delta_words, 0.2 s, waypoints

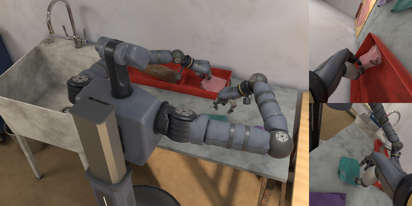R 247 1025 1033, -10 99 4, -91 -10 39, 26, tips 15 18 125, 15 75 126, 7 43 74, -10 40 66, -21 39 59. L 216 1087 1338, 36 88 30, -90 23 37, 0, tips 15 -39 123, 16 -55 124, 7 -45 63, -10 -43 56, -22 -42 51. Base. Camera 1141, -4 68 73, 100 6 0

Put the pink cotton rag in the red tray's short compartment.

R right 1 tipaway 0 open 1t500500500i500500500m500500500r500500500l500500500 L left 25 down 20 away 10 tipaway 1 open 1t501494498i501505498m500500500r500500500l500500500 B500500500
